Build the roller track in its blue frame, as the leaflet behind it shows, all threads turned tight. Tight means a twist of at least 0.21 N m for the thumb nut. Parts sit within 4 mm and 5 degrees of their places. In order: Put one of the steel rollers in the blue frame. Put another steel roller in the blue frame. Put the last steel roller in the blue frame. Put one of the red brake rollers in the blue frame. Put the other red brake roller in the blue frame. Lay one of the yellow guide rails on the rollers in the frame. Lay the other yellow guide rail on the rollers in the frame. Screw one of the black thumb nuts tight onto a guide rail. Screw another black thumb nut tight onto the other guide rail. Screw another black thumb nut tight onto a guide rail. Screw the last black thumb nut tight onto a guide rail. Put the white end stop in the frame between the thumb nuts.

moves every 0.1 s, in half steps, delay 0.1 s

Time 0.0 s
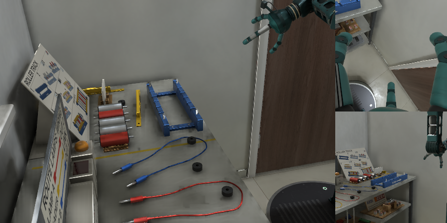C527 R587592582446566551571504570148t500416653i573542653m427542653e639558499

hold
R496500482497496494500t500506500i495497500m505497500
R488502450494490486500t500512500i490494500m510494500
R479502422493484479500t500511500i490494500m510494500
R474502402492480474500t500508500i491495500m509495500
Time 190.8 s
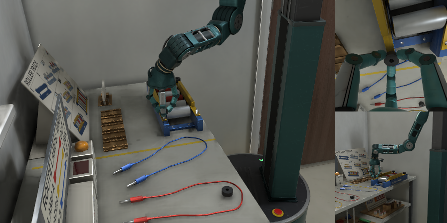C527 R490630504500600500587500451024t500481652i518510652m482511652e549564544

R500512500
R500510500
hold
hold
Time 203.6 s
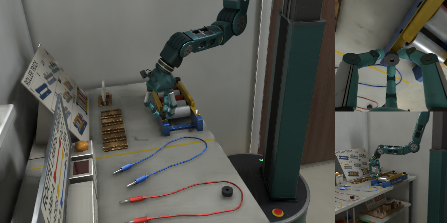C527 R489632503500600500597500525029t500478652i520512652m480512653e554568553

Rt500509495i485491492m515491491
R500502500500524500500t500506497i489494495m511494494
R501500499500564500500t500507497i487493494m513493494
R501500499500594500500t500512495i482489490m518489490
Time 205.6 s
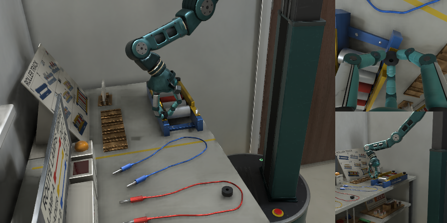C527 R490632503500600501401500515024t500480651i518510651m482510651e525552539

R496500499496614501500
R496500499496614501500
R496500499497614500500
R497500500499614501500i481488489m519488489
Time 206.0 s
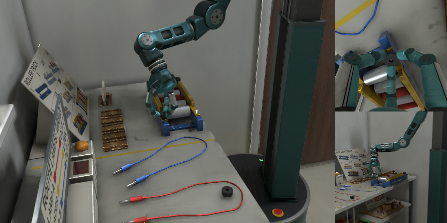C527 R490632503500600501437500578024t500480651i517510651m482510652e533559547

R497500500499612501500i481488489m519488489
R497500500499610501500i481488489m519487489
R499500501500610503500i481488489m519487489
R499498499500592503500t500508496i488492494m512492494
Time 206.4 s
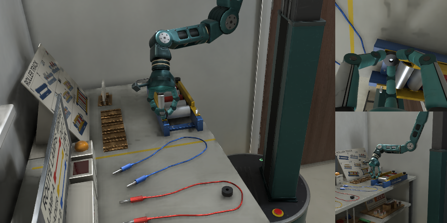C527 R490632503501600500516499599024t500480651i517510651m482510652e546566554

R499498499499550501500t500501499i498499499m502499499
R499500499499516501500t500499500i501500500m499500500
R500498500499504501500t500498500m499500500
R500496500500484500500t500498500i501501499m500500499
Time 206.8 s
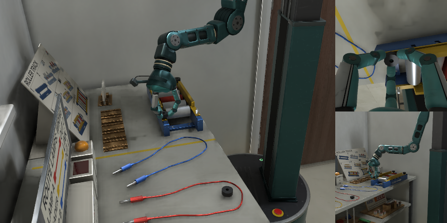C527 R489632503500600500547500588027t500479651i519511652m479512652e552568556

R501492499501444499500t500497500i502501499m499500499
R500490497500408500500t500494500i506503500m495503499
R500492497500392500500t500494501m495503500
R499498499500388500500t500495501i504503501
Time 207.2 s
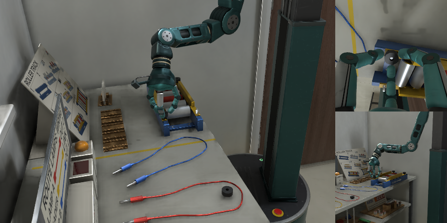C527 R490630503499600500491500600038t500473651i523514651m476514652e545565553

R500500500500386497500t500497501m498501501
R500500500500386497500
R501498499500388497500t500499501
R501500499501388499500
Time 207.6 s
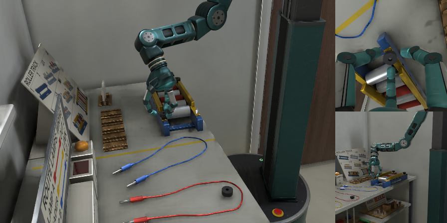C527 R489630503499600499426500568043t500470652i525515652m474515652e535560548

R501504499501388499500
R501506499501388499500
R503502500501388499500
R503500500501388499500
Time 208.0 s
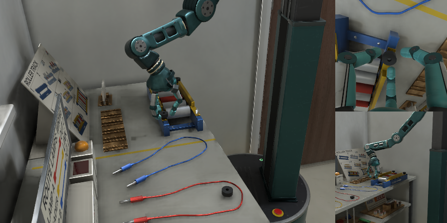C527 R490631503500600499402500480043t500470653i525515652m474515653e522548535

R501500499501388501500
R501498499501388501500
R501498499501388501500
R501498499500388500500
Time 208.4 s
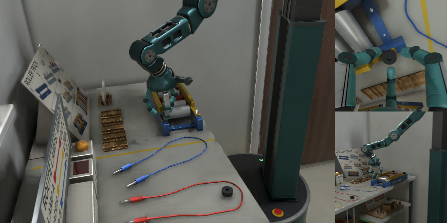C527 R490631503500600500440500420043t500470653i525515652m474515653e523545529

R503496500500388500500
R501494501501388501500
R501498501501388501500
R501500501500388503500
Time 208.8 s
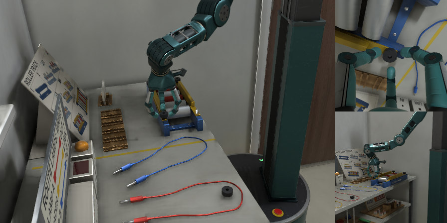C527 R490630503501600500520500402043t500470653i525515652m474515653e535554531

R501500501499388501500
R501500501500388500500
R501500501500388500500
R501502501499388501500
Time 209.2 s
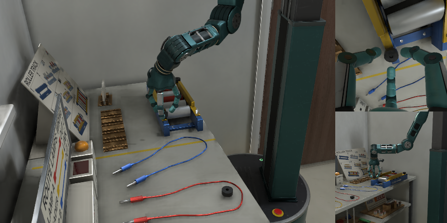C527 R490630503501600501591499458043t500470653i525515652m474515653e549564544

R500508503499388501500
R499512501499402501500t500504500i498499501m504498500
R499510501496444501500t500510500i493496501m508495500
R499506501497480500500t500502499i498499499m503498499
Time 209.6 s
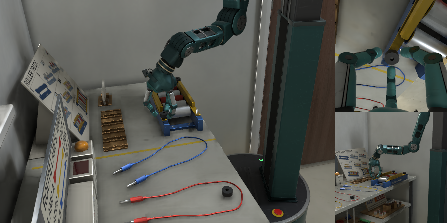C527 R490632503500600500597500523036t500474653i523513653m477513653e554568553

Rt500509496i488493495m512493495
Rt500504500i497498500m503498500
Rt500502501i502501501m498501501
Rt500499500i496498499m504498499
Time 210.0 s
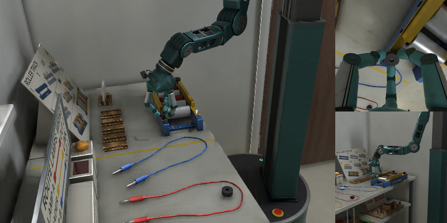C527 R490632503500600500597500525027t500480652i520511652m481511652e554568553

R500502500500514500500t500509495i483491491m516491491
R500502500500552500500t500518490i474485484m526485484
R501500499500588500500t500520489i473484482m527484482
R500500497500606500500t500519490
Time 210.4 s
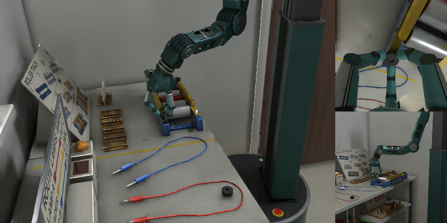C527 R490632504500600500600500500023t500481650i517510651m482510651e553567551

R500500497500612500500i474485483
R500498497500612500500
R500498497501612499500
R500500497501612499500
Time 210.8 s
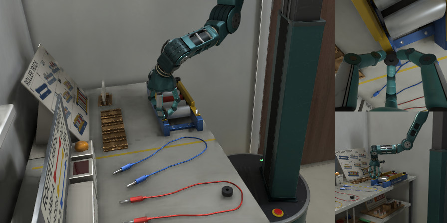C527 R490632504500600500568500427023t500481650i517510651m483510651e546563541

R499500496501614499500
R499498496499612499500
R499498496499612499500
R499500496499614499500
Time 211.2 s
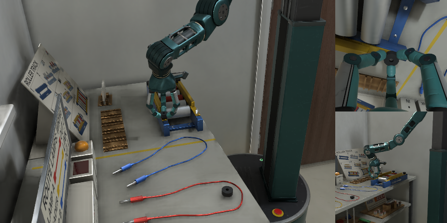C527 R490632504499600500480500402023t500481650i517510651m483510651e530551529

R499498496499614499500
R499498496499612499500
R496498496499612499500
R496498496497614497500
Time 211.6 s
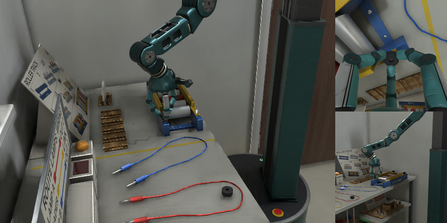C527 R490632504500600501414500449023t500481650i517510651m483510651e521545530

R496500496497614500500
R496498496496614501500
R494498497496614501500
R494500497497614500500
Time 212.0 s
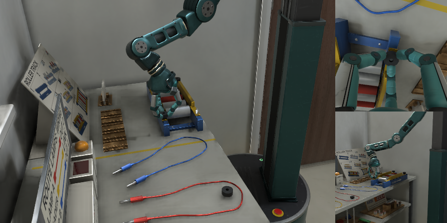C527 R490632504500600501405500530023t500481650i517510651m483510651e526554541

R496498499497614500500
R496498499497614503500
R496498499497614503500
R496498499497614503500
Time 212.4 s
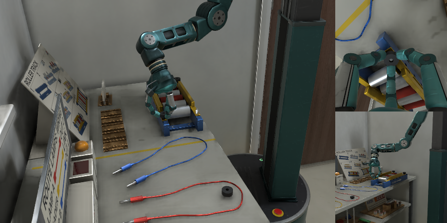C527 R490632503501600501458499591023t500481650i517510651m483510651e539563550

R497498500497612503500
R497498500499610501500
R500500500499602501500
R499498499499564501500i477486484m527484482
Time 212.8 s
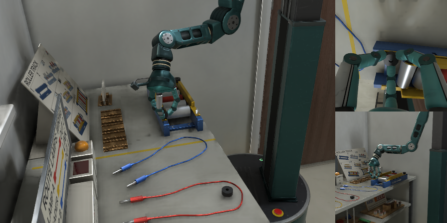C527 R490632504501600501528499596023t500481650i516509651m482511651e548567555

R499498499499524501500
hold
hold
Rt500515493i482489489m521487488
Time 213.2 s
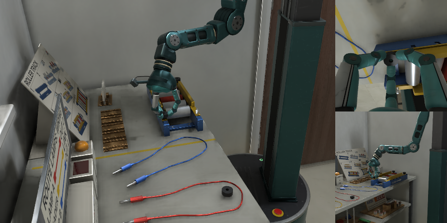C527 R490632504500600500545500589023t500480651i516509651m482511651e552568556

Rt500505498i493496497m508495497
Rt500499500i501500500m499500500
Rt500499500
Rt500498500i502501500m500500499
Rt500498500i502501500m500500499
Rt500495500i506503500m497502499
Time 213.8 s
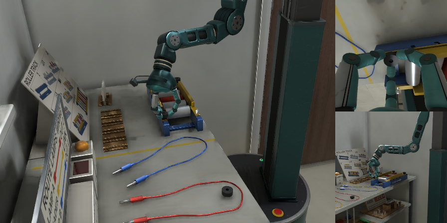C527 R489632503500600500546500589029t500478651i518511651m478512652e552568556

Rt500494501i506504501m496502500
Rt500495501m496502501
Rt500497501i503502501
Rt500498501
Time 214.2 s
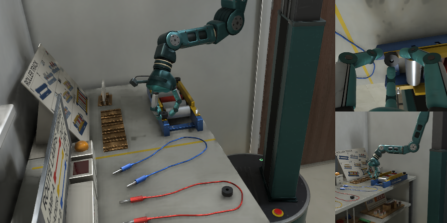C527 R489632503500600500546500589041t500472652i525514652m474515652e552568556

hold
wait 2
R501478499499500501500
R504458493496500504500t500501500m501499500
R516454473480496514500
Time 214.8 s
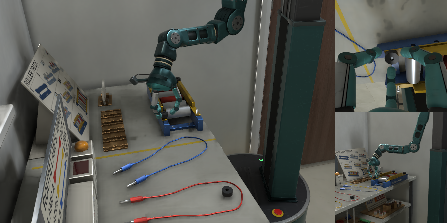C527 R490628503498600498546502589042t500471653i525515652m474515653e553568556

R530462451464490527500
R543466430452486539500
R552466413446486545500
R553466409450486541500
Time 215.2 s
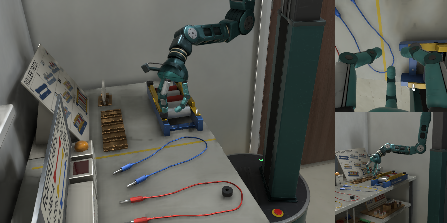C527 R497619487475591466532541586041t500471653i525515652m475514652e567570565

R550466409460486534500
R546468407472486522500
R547468406482484513500
R548466403490484504500
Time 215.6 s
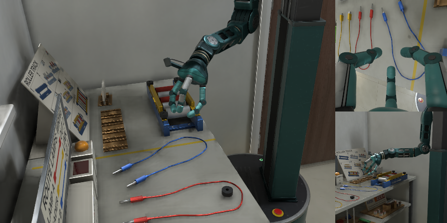C527 R506613469465576446515562577041t500471653i525515652m475514652e569570567

R549464401499482499500
R543466410510484493500
R539468420518486490500
R537470418528488489500
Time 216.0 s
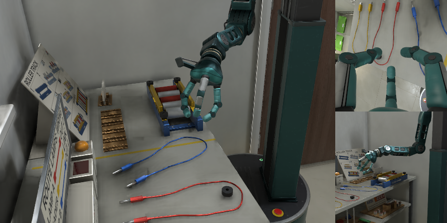C527 R516606449472578444507560580041t500471653i525515652m475514652e564569556

R542466408538486485500
R540466407547486482500
R538468413550488482500
R535470421550488482500
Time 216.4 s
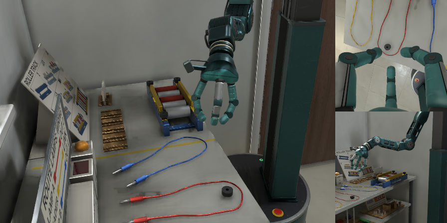C527 R525600431486594468504533594041t500471653i525515652m475514652e556561532

R529474438543490483500
R522478454533492488500
R514486469524494490500
R509490483513498493500
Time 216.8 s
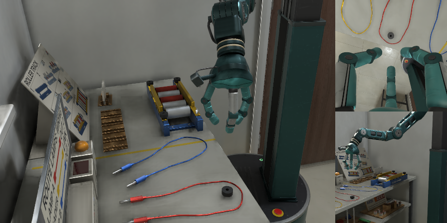C527 R531595418499600498498502600041t500471653i525515652m475514652e550534500

R504498496503500497500
hold
hold
hold
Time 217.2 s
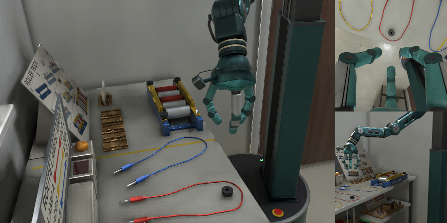C527 R532594418500600500498500600041t500471653i525515652m475514652e550532499

R499508501e499510501
R499520501e500522500
R499532501e500534500
R500540500e500540500
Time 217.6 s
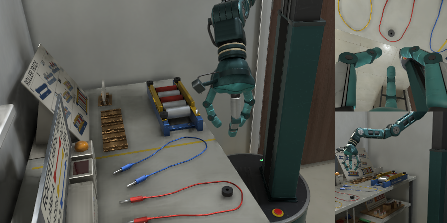C527 R532598418500600500498500600041t500471653i525515652m475514652e550536499

R500550500e500540500
R500550500e500538497
R500544500e500538500
R500538500e500540500
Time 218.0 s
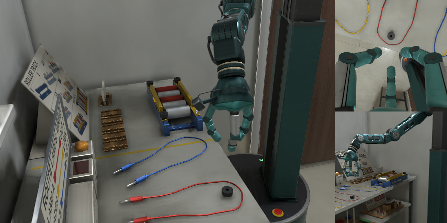C527 R532609418500600500499500600041t500471653i525515652m475514652e550544499

R500538500e500540500
R500538500e500540500
R500540500e500540500
R500540500e500540500
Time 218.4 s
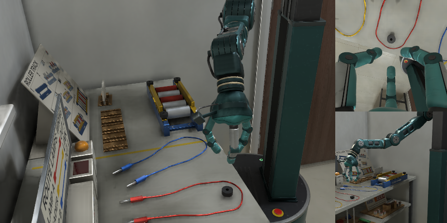C527 R532616418500600500498500600041t500471653i525515652m475514652e550551499

R500540500e500540500
R500538500e500540500
R500538500e500540500
R500540500e500542500
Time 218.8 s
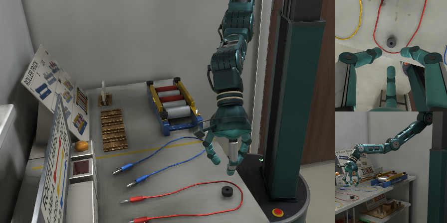C527 R532625418500600500498500600041t500471653i525515652m475514652e550560499

R500542500e500544500
R500542500e500544500
R500540500e500544500
R500532500e501544501
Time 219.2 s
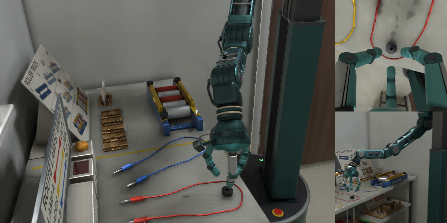C527 R532635418500600500498500600041t500471653i525515652m475514652e550571499

R500522500e501536501
hold
hold
hold
